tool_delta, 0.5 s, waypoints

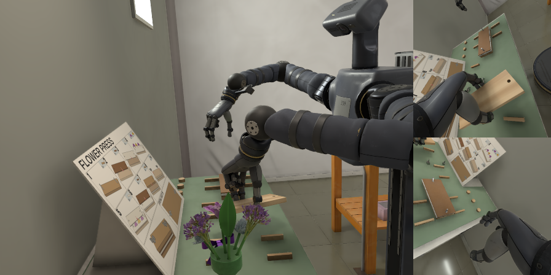R 32 275 1269, 0 100 0, -84 0 -55, 69, tips 15 5 124, 24 89 126, 6 89 126, -10 41 66, -21 39 59. L 73 335 767, -1 99 -13, 42 -11 -90, 66, tips 15 -7 124, 24 -87 125, 7 -87 126, -10 -42 56, -22 -42 51. Base. Camera 423, -2 21 98, 100 8 0

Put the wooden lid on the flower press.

R500500500500500500499t500500500i500500500m500500500r500500499l500500500 L550360484508502433486t500486499i500508500m500507499r499500501l501500501 B500500500
